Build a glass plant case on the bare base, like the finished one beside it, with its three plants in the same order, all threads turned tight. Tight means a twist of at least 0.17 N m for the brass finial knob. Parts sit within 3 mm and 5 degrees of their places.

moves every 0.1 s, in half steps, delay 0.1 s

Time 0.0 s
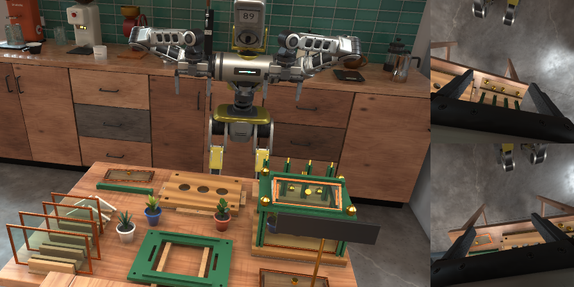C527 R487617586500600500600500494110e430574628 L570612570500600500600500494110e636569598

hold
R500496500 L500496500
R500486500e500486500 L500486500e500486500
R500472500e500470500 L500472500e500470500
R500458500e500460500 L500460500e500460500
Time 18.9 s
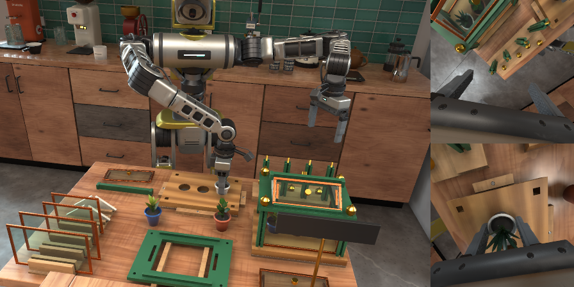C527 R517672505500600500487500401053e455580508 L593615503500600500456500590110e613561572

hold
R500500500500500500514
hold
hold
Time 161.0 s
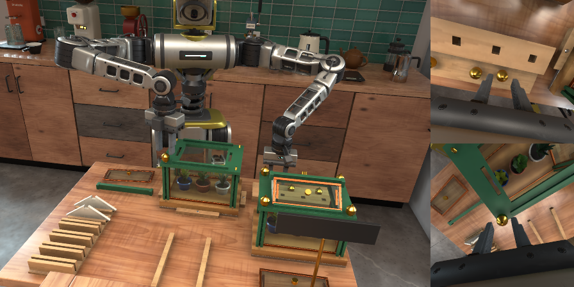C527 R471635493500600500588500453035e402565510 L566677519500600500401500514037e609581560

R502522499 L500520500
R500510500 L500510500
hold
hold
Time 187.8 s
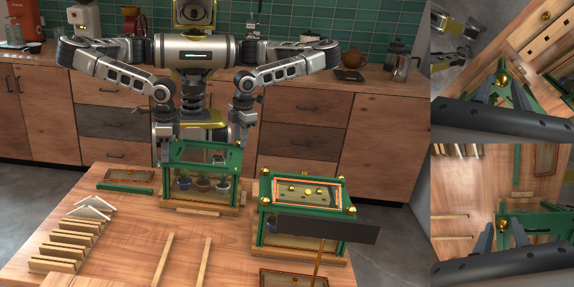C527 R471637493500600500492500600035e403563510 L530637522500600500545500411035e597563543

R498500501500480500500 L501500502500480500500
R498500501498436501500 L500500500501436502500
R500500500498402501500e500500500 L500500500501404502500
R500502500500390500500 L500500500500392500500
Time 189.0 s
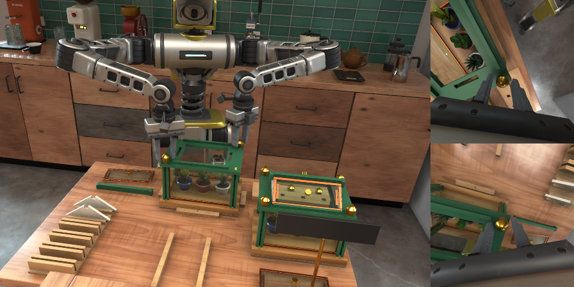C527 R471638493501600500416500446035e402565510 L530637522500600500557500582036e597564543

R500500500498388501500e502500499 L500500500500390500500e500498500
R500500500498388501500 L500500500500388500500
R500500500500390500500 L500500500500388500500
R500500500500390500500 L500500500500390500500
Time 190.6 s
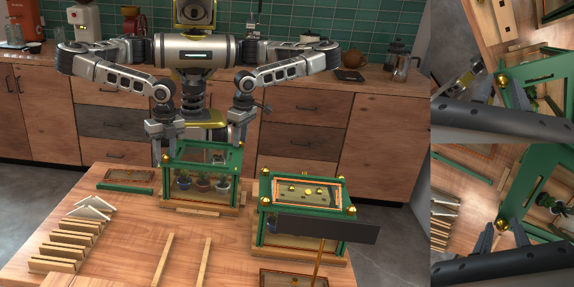C527 R471638493501600500574500567035e402568510 L530637522500600500458500409036e597564543

R500500500501410502500 L500500500500410500500e500498500
R500500500500454500500 L500500500500452500500
hold
hold
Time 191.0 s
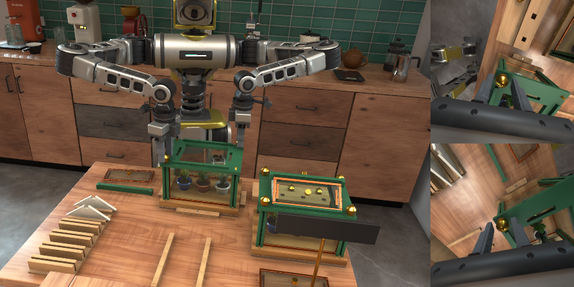C527 R471638493500600500541500591035e402568510 L530637522500600500499500400035e597564543

R500500500500500500500
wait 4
L501502502
R500502500
hold
hold
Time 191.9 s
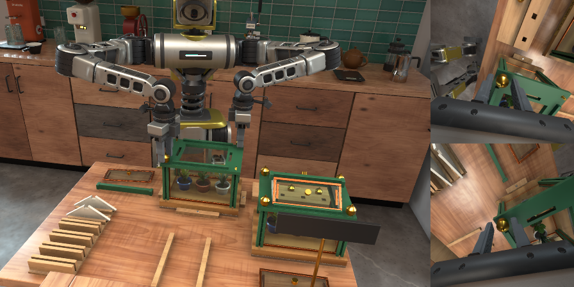C527 R471638493500600500541500591035e402569510 L530638523500600500498500400035e597564543

hold
R502500499500500500465 L500500500500500500465
hold
R500500500
hold
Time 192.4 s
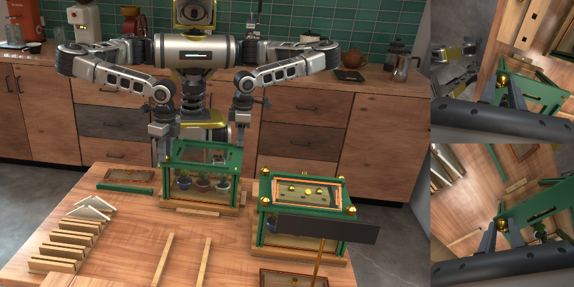C527 R471638493500600500541500591024e402569510 L530638523500600500498500400024e597564543

R500500500500520500500e498494501 L500500500500520500500
R500500500500564500500 L500500500500564500500
R500500500500598500500 L499500498500598500500
R500500500500610500500e498496501 L499500498500610500500
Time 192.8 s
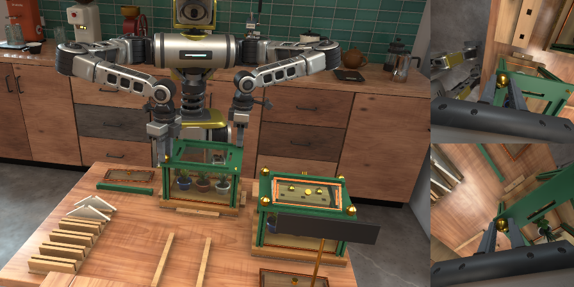C527 R471638493500600500574500567024e402568509 L530638522500600500458500409024e597564543

R500500500500610500500 L500500500500612500500
R500500500500610500500 L500500500500612500500e500496500
R499500498500612500500 L500500500500610500500
R499500498499612498500 L500500500500610500500
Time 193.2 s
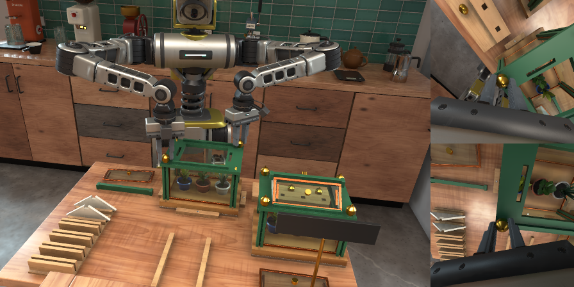C527 R471638493500600500600500502024e402568509 L530638522500600500408500460024e597564543

R500500500499612498500e499492503 L500500500500612500500e503496501
R500500500500610500500 L500500500500612500500
R500500500500610500500 L500500500500612500500
R499500498500612500500 L500500500500610500500
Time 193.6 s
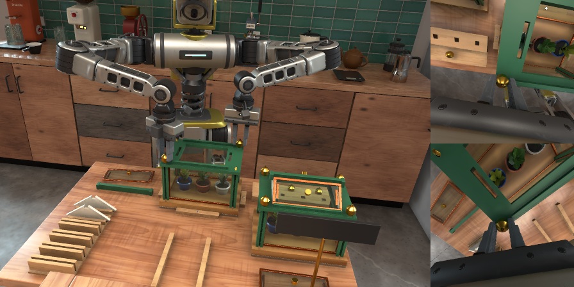C527 R471638493500600500569500428024e402567509 L530638523500600500409500540024e597564543

R499498498500612500500 L500500500500610500500e500496500
R500498500500610500500 L500500500500612500500
R500498500498610501500e500494500 L500500500500612500500
R500498500498612501500 L500500500500612500500
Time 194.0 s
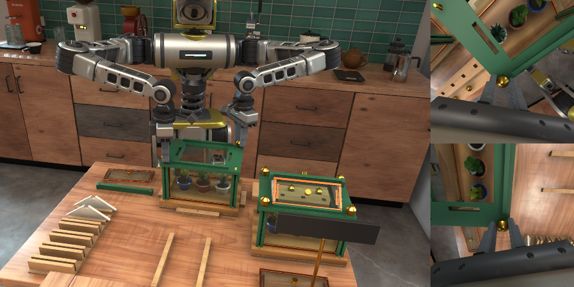C527 R471638493500600500494500400024e402567509 L530638523500600500468500595024e597564543

R500498500500612500500e503488501 L500500500500612500500
R499498498500610500500 L499500498500610500500e503498501
R500498500500610500500 L500500500500610500500
R500498500498612501500 L500500500500612500500
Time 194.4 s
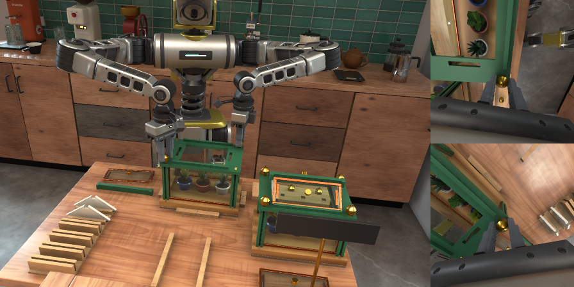C527 R471638493500600500422501437024e403565510 L531638522500600500548500588024e597564543

R500498500498612501500 L500500500498612501500e501496502
R500498500500610500500 L500500500500612500500
R500498500500610500500 L500500500500612500500
R500498500500612500500 L500498500500610500500
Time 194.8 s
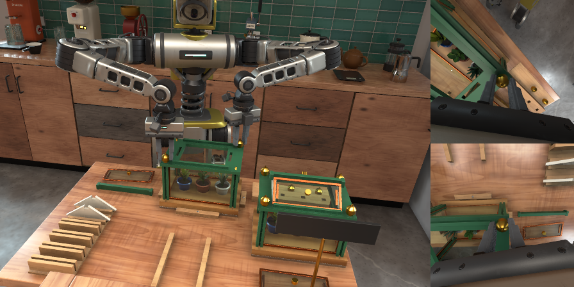C527 R471638493500600500403500525024e403565510 L531638522500600500599500513024e597564543

R500498500500612500500 L500498500500610500500e500496500
R500498500500612500500 L500498500500612500500
R500498500500610500500e504488501 L500498500500612500500
R500498500500610500500 L500498500500612500500e498496501
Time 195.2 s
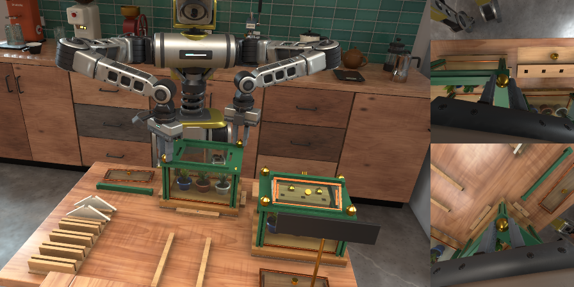C527 R471638493500600500453500588024e403563509 L531638522500600500577500436024e597564543

R500498500499590498500 L500498500500590500500
R500498500499548498500 L498498501500546500500
L498498501500514500500
hold
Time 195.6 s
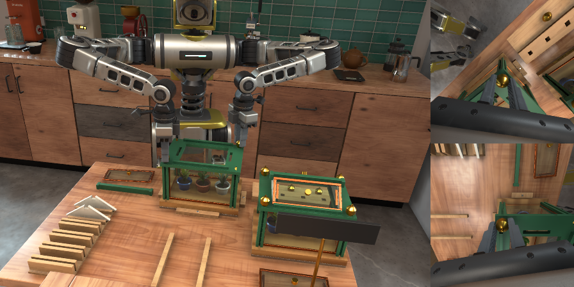C527 R471638493500600500493500600024e403563510 L530638522500600500545500411024e597563543

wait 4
R500496500
hold
hold
hold
R500498500500500500511 L500496500500500500511
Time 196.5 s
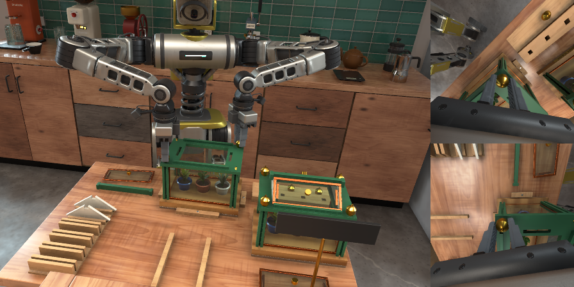C527 R471638493500600500492500600024e403563510 L530638522500600500545500410024e597563543

hold
hold
hold
R500502500500480500500 L501502502500480500500
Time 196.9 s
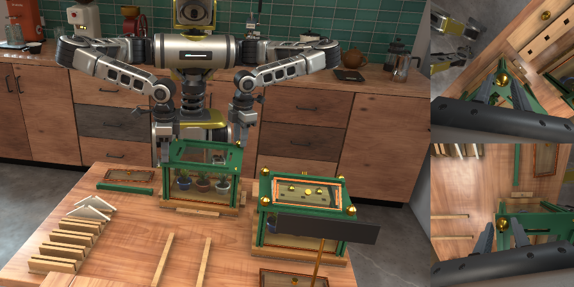C527 R471637493500600500490500600035e403563510 L530637522500600500546500411035e597563543

R500502500498436501500 L501502502500436500500
R500500500498404501500 L500500500500404500500
R500500500500392500500 L500500500500392500500e497494499
R500500500500390500500 L500500500500390500500
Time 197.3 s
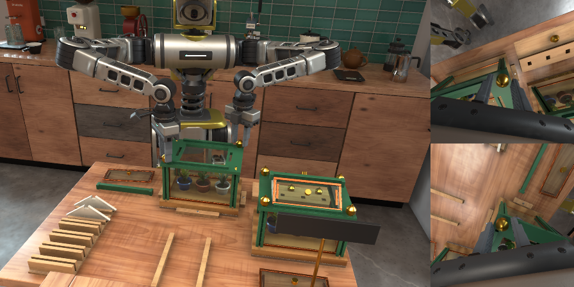C527 R471638493500600500436500577035e403564510 L531637522500600500588500452035e597563543

R500500500500388500500 L498500501500392500500
R500500500500388500500e500500500 L500500500500392500500
R500500500498390501500 L500500500500390500500
R500500500498390501500 L500500500500390500500
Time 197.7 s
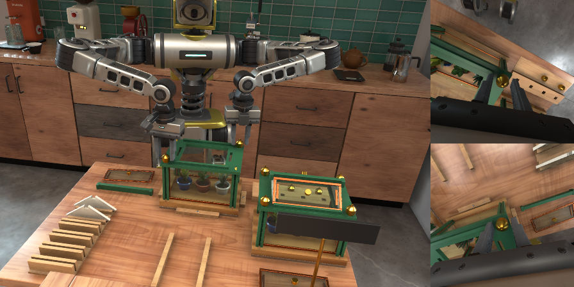C527 R471638493500600500400501505035e403565510 L530637523500600500595500531035e597564543

R500500500500390500500 L500500500500392500500e503498501
R500500500500390500500 L500500500500392500500
R498500501500388500500 L500500500500390500500
R500500500500388500500e500498500 L500500500500390500500e503496501
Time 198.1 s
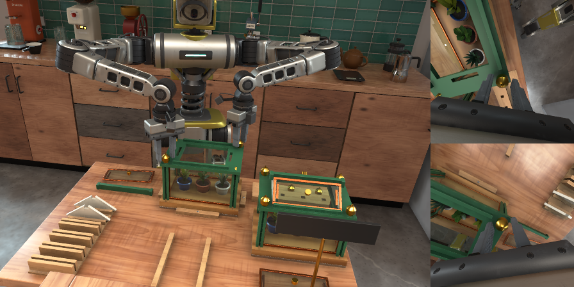C527 R471638493500600500429500430035e402566510 L530637523500600500543500590035e597564543

R500500500498390501500 L500500500500390500500
R500500500498390501500 L500498500500392500500
R500500500500390500500 L500500500500392500500
R500500500500390500500 L500500500500390500500e498494501
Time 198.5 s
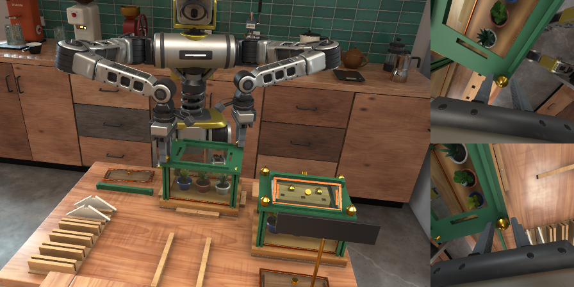C527 R471638493500600500503500400035e402566510 L530637523500600500464500593035e597564543

R500500500500388500500e500500500 L500500500500390500500
R500500500500388500500 L500498500500392500500
R500498500498390501500 L500500500500392500500
R500500500498390501500 L500502500500390500500
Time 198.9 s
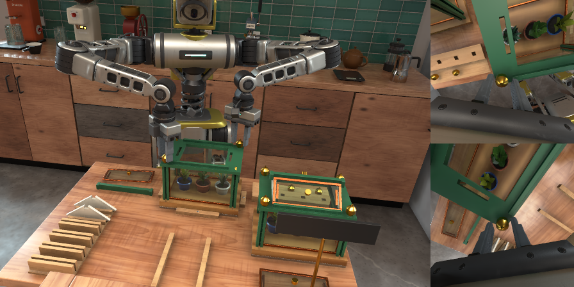C527 R471638493501600500575499434035e402567510 L530637523500600500407500538035e597563543

R500500500500390500500 L500500500500390500500
R500500500501390502500e502498499 L500500500500390500500e500498500
R500500500501388502500 L500500500500392500500
R500500500500388500500 L500500500500392500500
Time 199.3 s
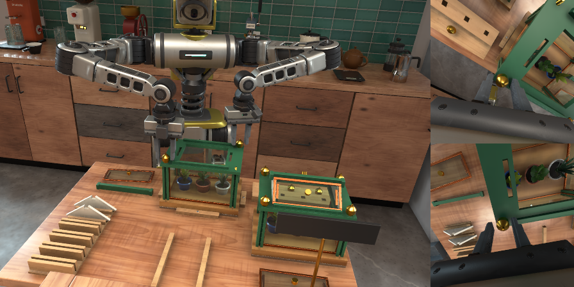C527 R471637493500600500599500511035e402567509 L530637523500600500409500458035e597564543

R500500500500390500500 L500500500500390500500
R500500500500390500500e500498500 L500500500500410500500e496494499
R500500500500390500500 L500500500500454500500
R500500500498410501500
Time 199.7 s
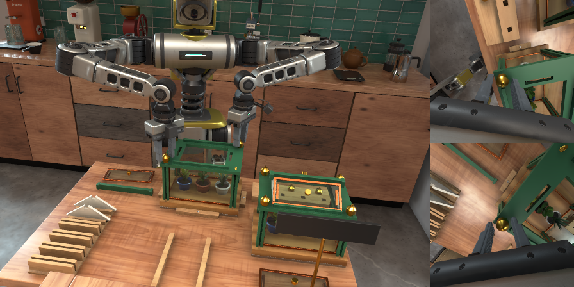C527 R471637493500600500552500585035e402568510 L530637522500600500450499413035e597563543

R500500500498452501500
R500500500500486500500
hold
hold
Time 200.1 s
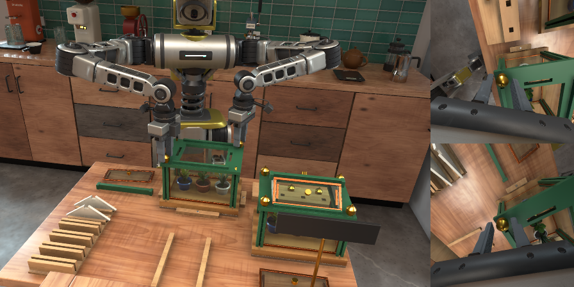C527 R471637493500600500541500591035e402568510 L530637522500600500450499414035e597563543

hold
hold
R500502500 L500502500
hold
R500502500
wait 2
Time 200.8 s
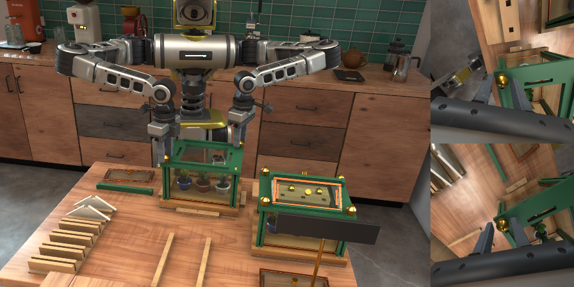C527 R471638493500600500541500591035e402568510 L530638522500600500449499414035e597563543

R500500500500500500465 L500500500500500500465
hold
hold
hold
R500500500500506500500 L500500500500504500500
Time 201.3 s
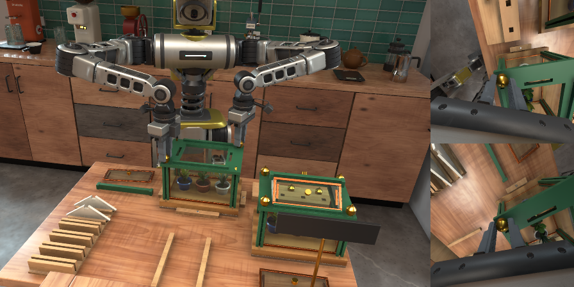C527 R471638493500600500541500591024e402568510 L530638522500600500449499414024e597563543

R500500500500542500500 L500500500500540500500
R500500500500582500500 L500500500500582500500
R500500500500604500500e500494500 L500500500500604500500
R500500500500610500500 L500500500499608498500
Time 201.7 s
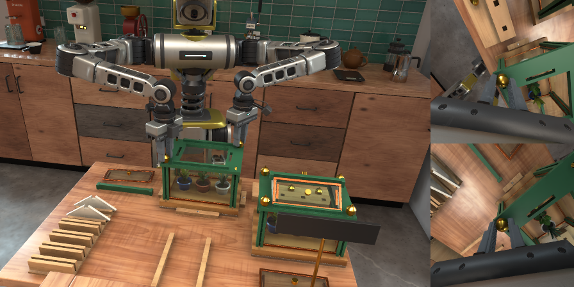C527 R471638493500600500581500559024e402568509 L530638523499600500414499449024e597564543

R499500498500610500500 L500500500499608498500
R499500498499610498500e500496500 L500500500500608500500e496496499
R499500498499610498500 L501500497500608500500
R500500500500610500500 L499500498500610500500
